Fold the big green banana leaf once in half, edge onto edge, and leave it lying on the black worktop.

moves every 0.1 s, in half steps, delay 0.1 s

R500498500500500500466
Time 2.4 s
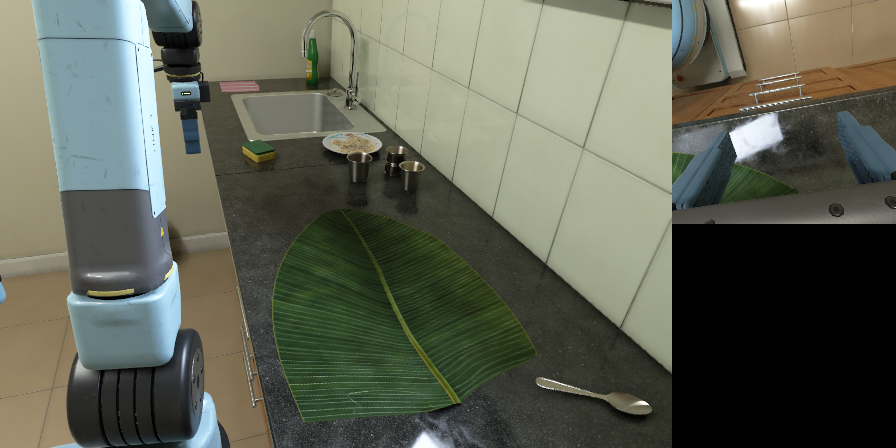C531 R427594485500600500470500595094e440498381

R515500504
R539500509500502500500
R563504515
R580508519500504500500
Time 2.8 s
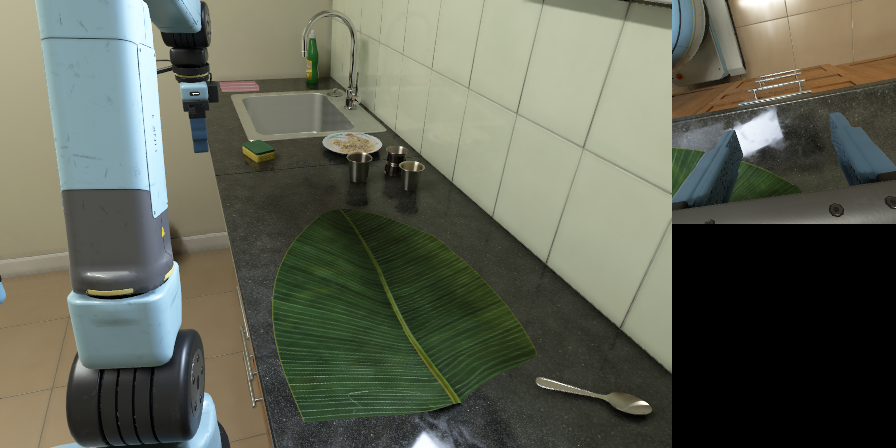C531 R433595486500600500471500596077e441498382

R592516524500504500500
R596520525500504500500
R596526525
R598530523501504498500
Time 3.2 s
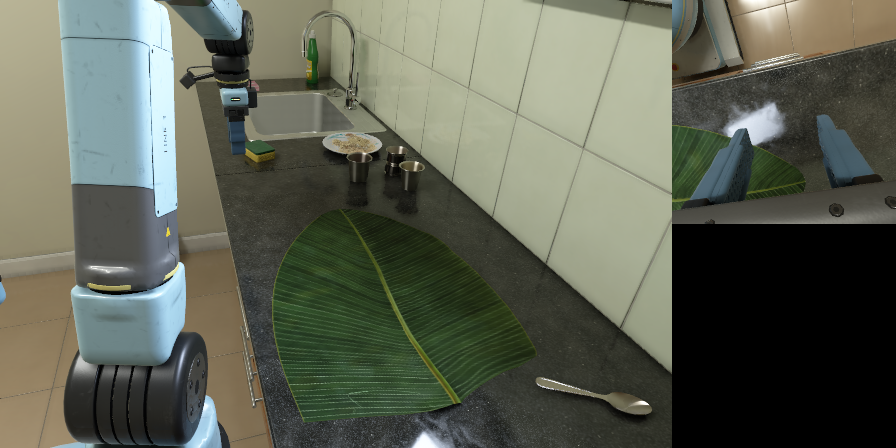C531 R452599492500600500473500596060e445500387

R595538523
R593542522500502500500
R590546522500502500500
R588548523
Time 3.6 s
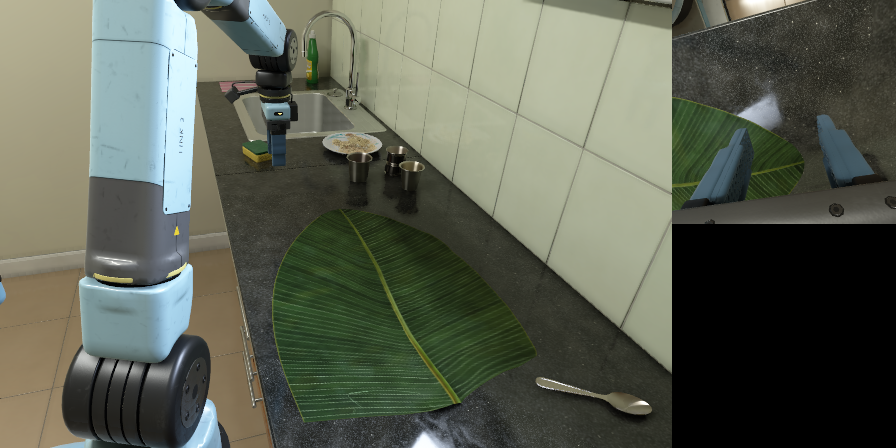C531 R472607497500600500475500597060e450503396

R586552521500502500500
R586556521e528530554
R580558519501502498500e528530551
R570556519
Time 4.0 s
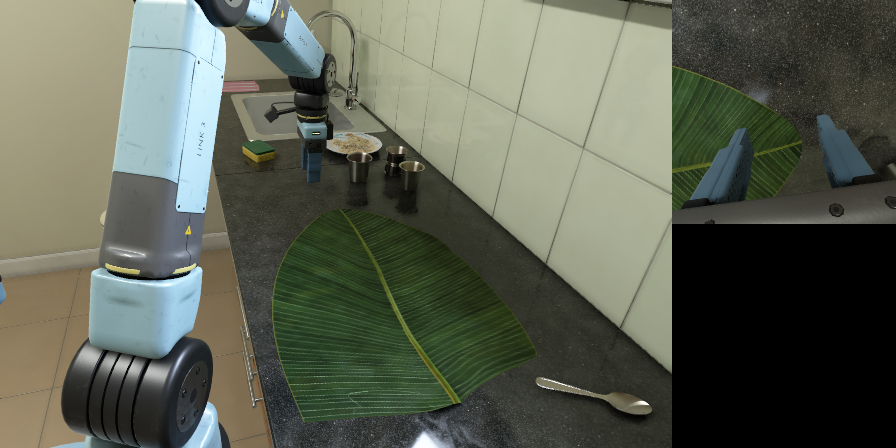C531 R491619501499600500476500597060e457509407

R563554515
R550554512
R538548508
R531542507
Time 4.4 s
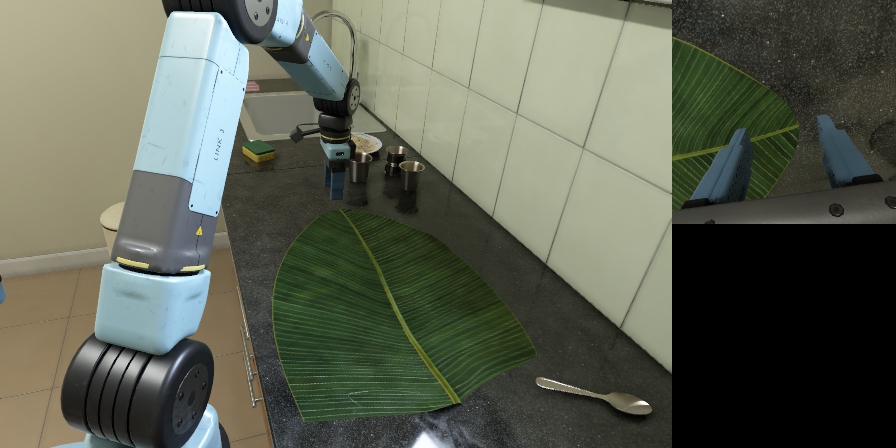C531 R503632504500600500477500597060e464515416

R519528505
hold
R500498500
hold
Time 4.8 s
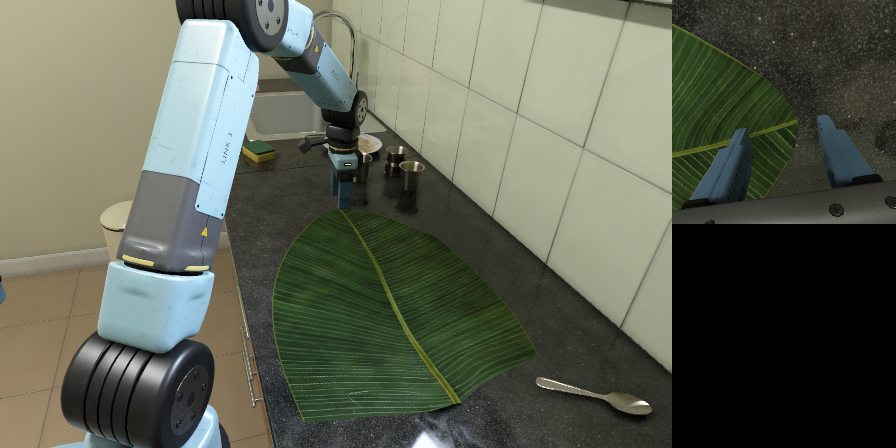C531 R507637505500600500477500597060e467519420

hold
hold
hold
R497494500
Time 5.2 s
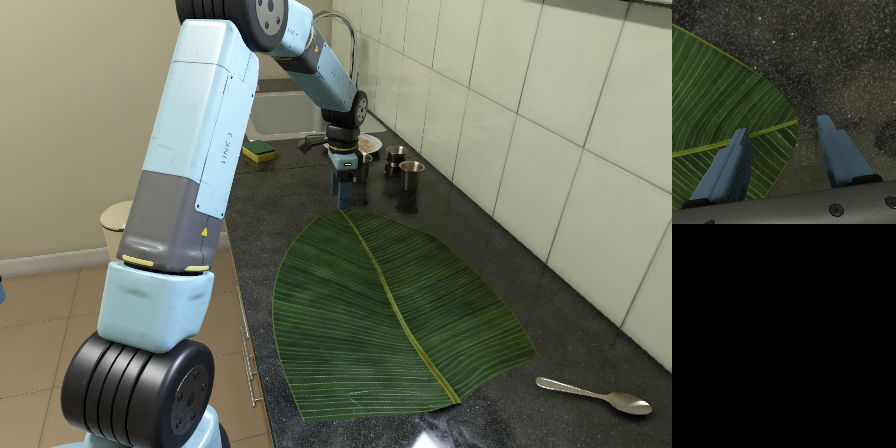C531 R507637505500600500477500597060e467519420

hold
hold
hold
R500512497
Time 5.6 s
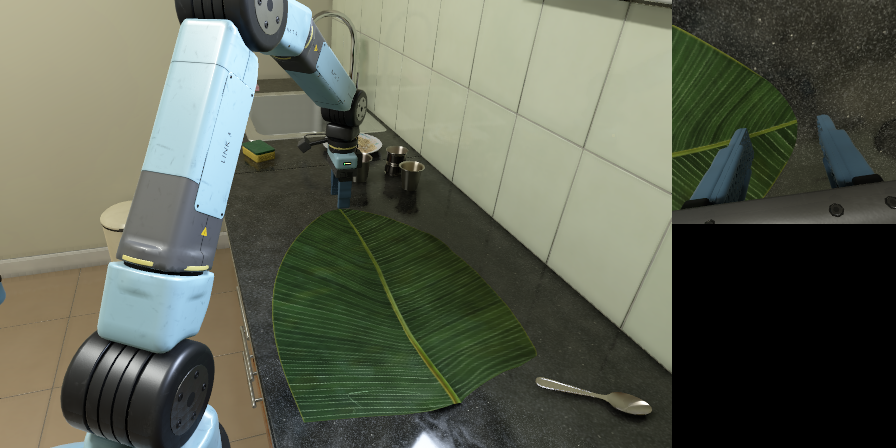C531 R506636505500600500477500597060e466518420

R499524494
R499530494
R500526497
R498522499
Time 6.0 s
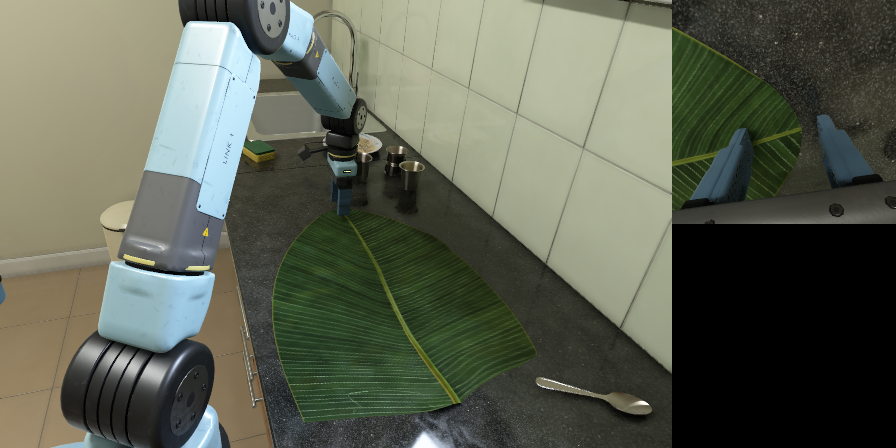C531 R507642505500600500477500597060e467520421

R498516499
hold
R499506502
hold
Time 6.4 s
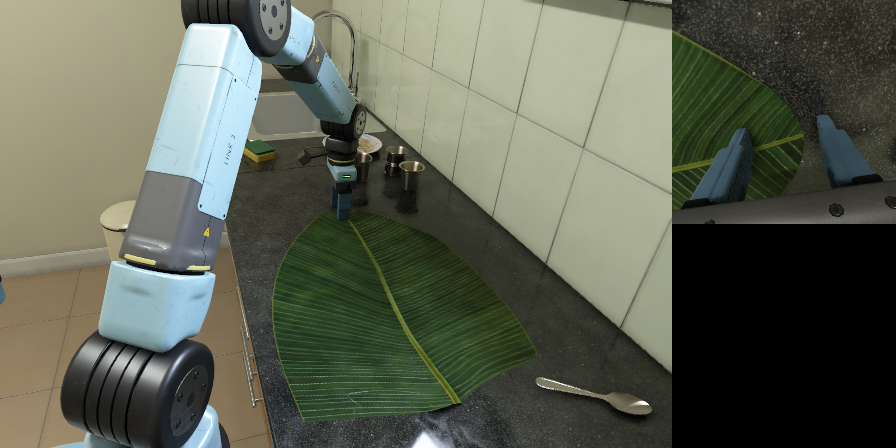C531 R507644505500600500477500597060e467521423

hold
R498506499502500501460
R500506500502500501460
R499506502502500501460
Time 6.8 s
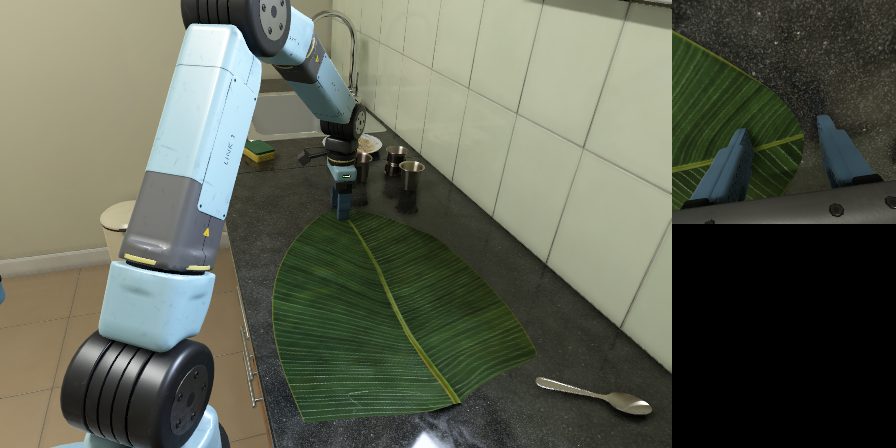C531 R507644505501600500477501597060e467521423

R499506502502500501460
R497506500502500501460
R498506499502500501490
R497506500502500501490
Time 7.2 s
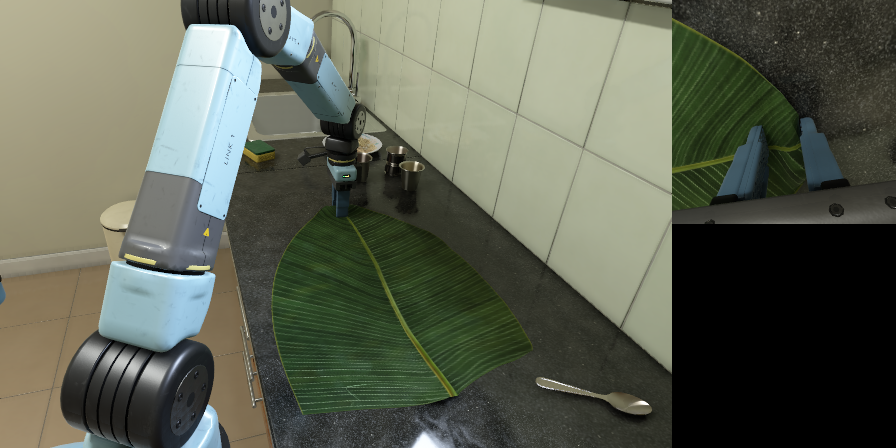C531 R507644505501600499477501597028e467521423

R499506502502500501490
R500506500502500501490
R498506499502500501490
R498506499502500501490
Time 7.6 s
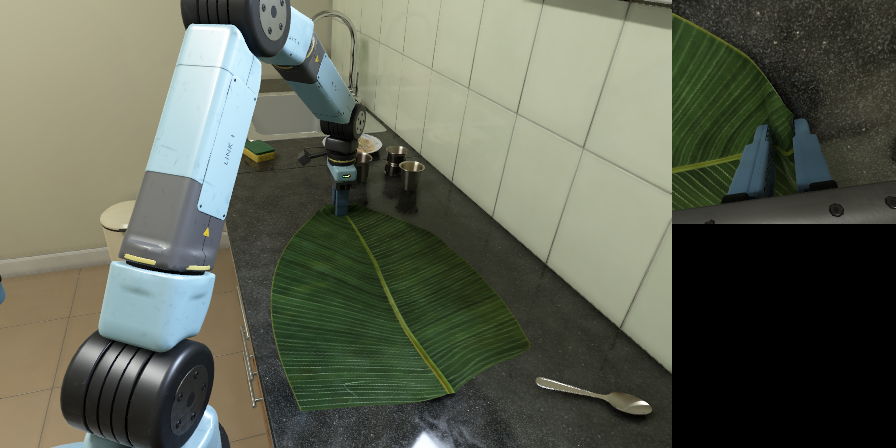C531 R507644505501600500477500597019e467521423

R498506499500500503490
R499506502500500503492
R499506502500500500494
R497506500500500500494
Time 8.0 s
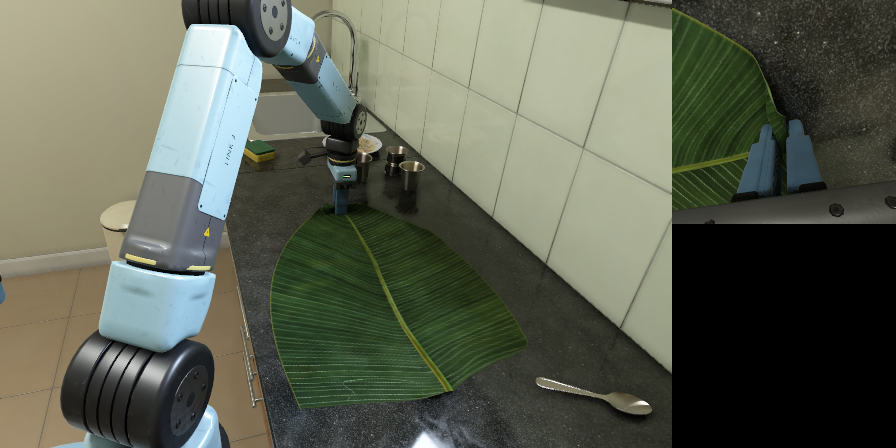C531 R507644505500600500477500597009e468521423

R497506500
hold
hold
hold
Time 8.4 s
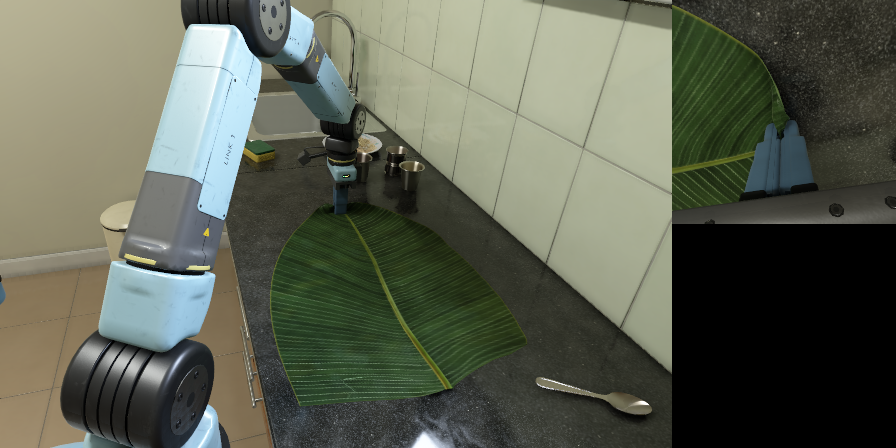C531 R507644505501600499477501597004e467521423

hold
hold
hold
hold
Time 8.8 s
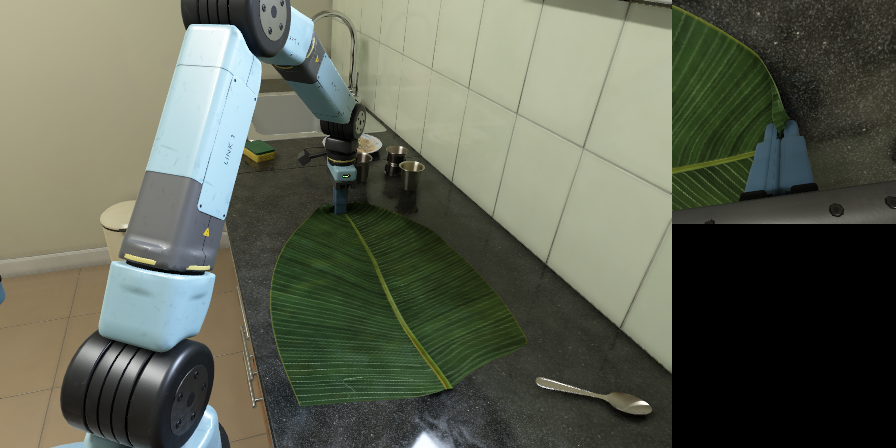C531 R507644505501600499477501597004e467521423

hold
hold
hold
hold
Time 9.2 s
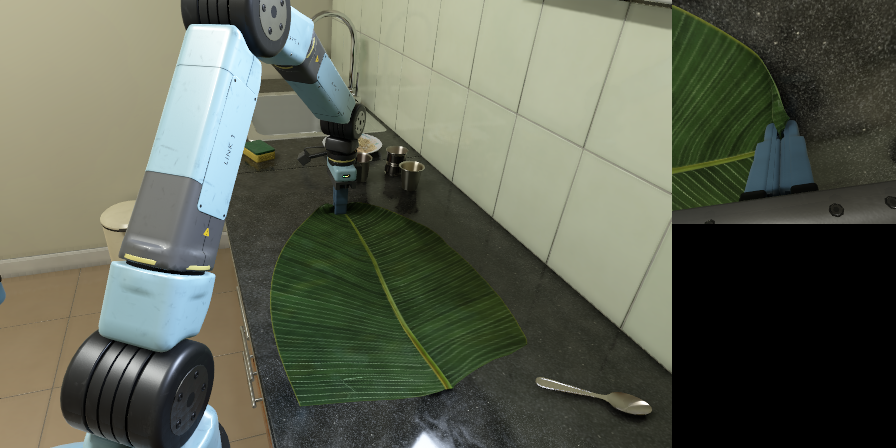C531 R507644505501600499477501597004e467521423

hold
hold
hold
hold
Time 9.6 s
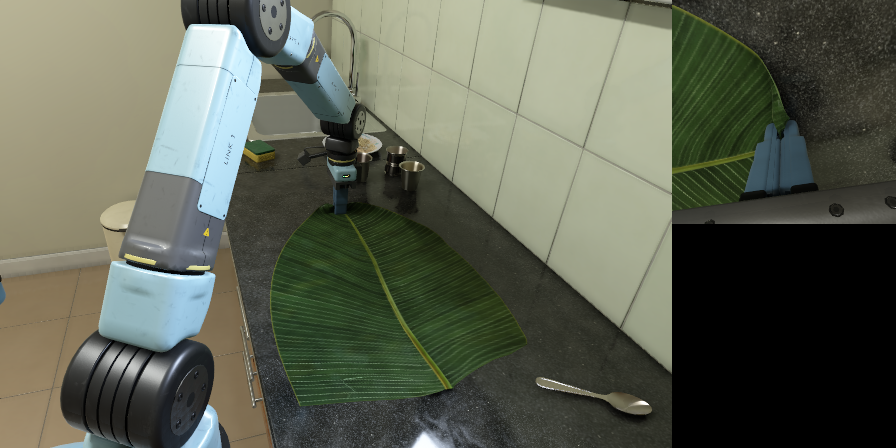C531 R507644505501600499477501597004e467521423

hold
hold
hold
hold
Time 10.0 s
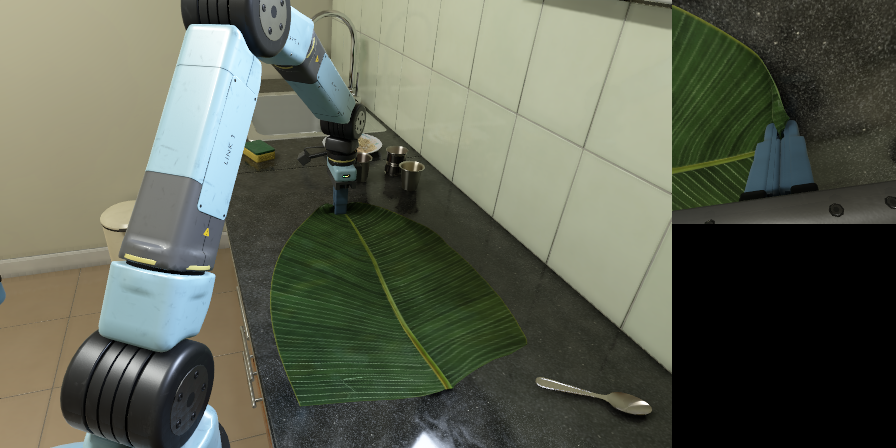C531 R507644505501600499477501597004e467521423

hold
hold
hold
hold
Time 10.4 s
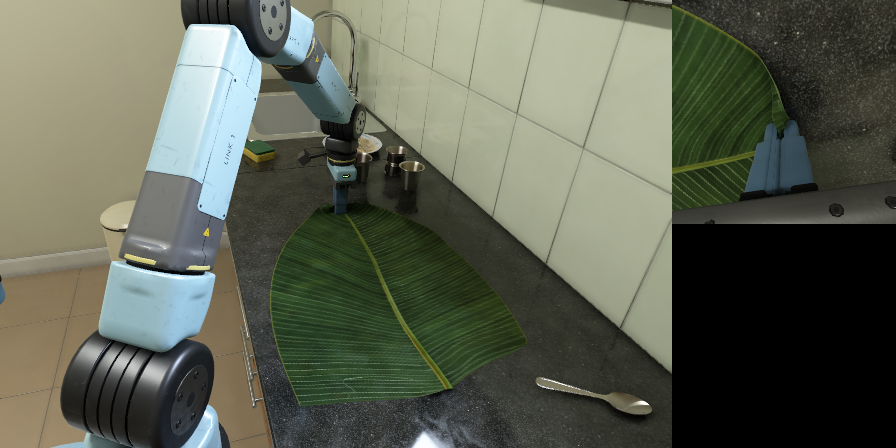C531 R507644505501600499477501597004e467521423

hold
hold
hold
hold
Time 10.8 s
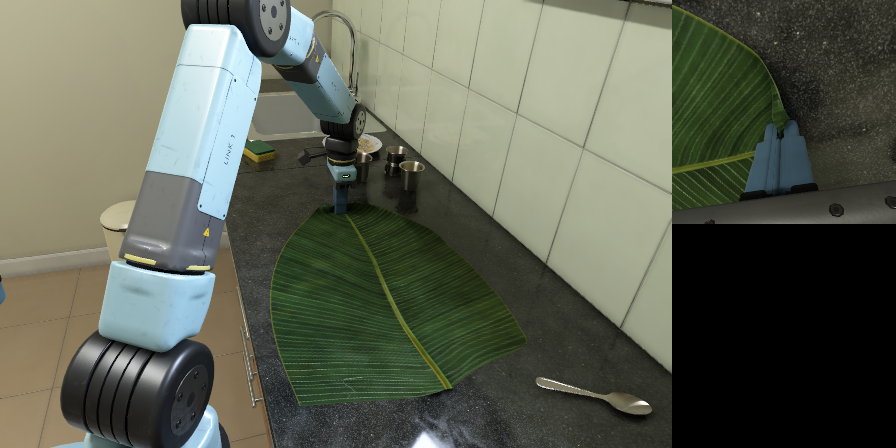C531 R507644505501600499477501597004e467521423

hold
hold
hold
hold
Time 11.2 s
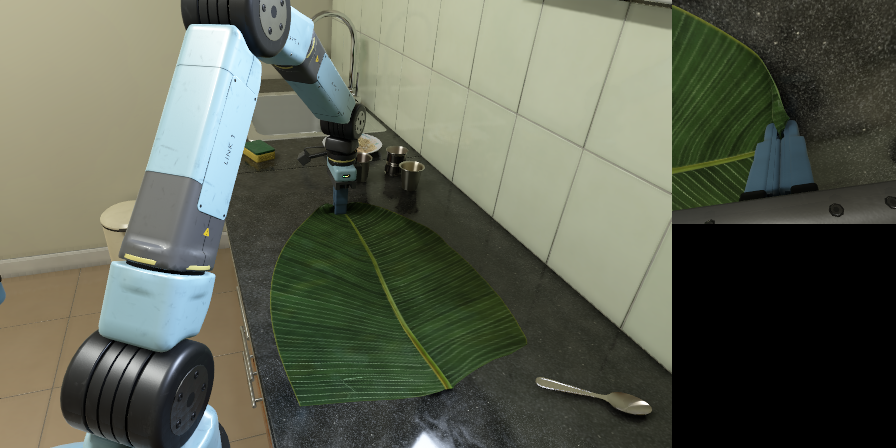C531 R507644505501600499477501597004e467521423

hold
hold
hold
R500502500502500501500
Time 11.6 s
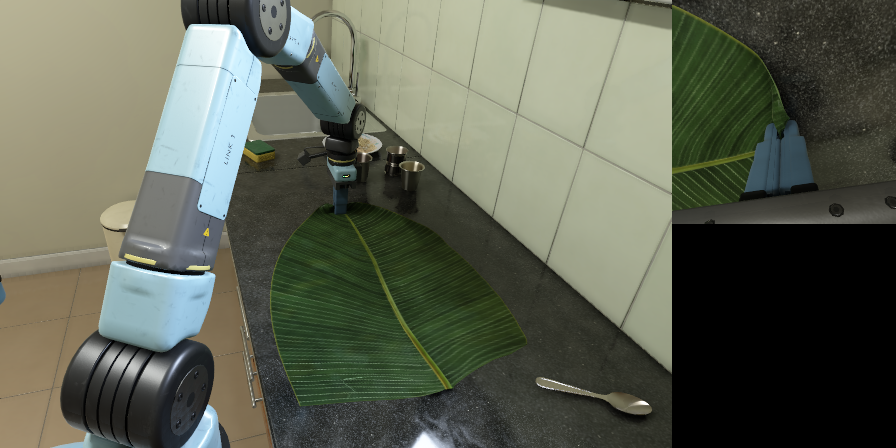C531 R507644505501600499477501597004e467521423

R498478499
R500448497504500501500
R501416493510500503500
R501398486515500504500
